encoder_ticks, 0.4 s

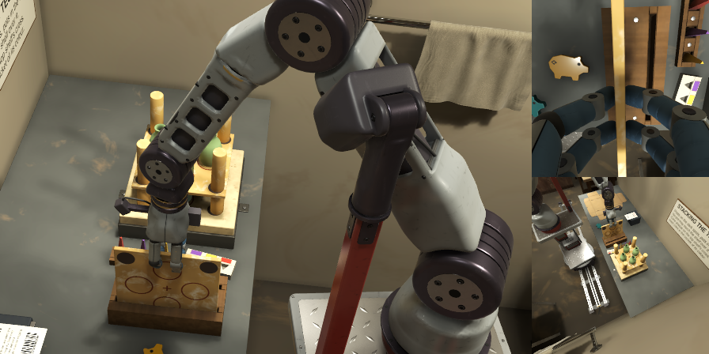R joints -63 34 121 1 25 72, 438 417 944, 0 0 -100, 99 -17 0, 1, tips 18 -8 146, 18 9 146, -18 9 146, -18 -8 146. Torso joints 511. Base. Camera -454 435 2054, 70 -13 -70, -10 -99 9
1333,2437,3420,2054,2333,2866,1,18,-8,146,18,9,146,-18,9,146,-18,-8,146,511,0,0,2048

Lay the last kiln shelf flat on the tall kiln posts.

1333,2386,3417,2053,2386,2867,0,18,19,129,18,-31,118,-18,-29,119,-18,30,119,511,0,0,2048
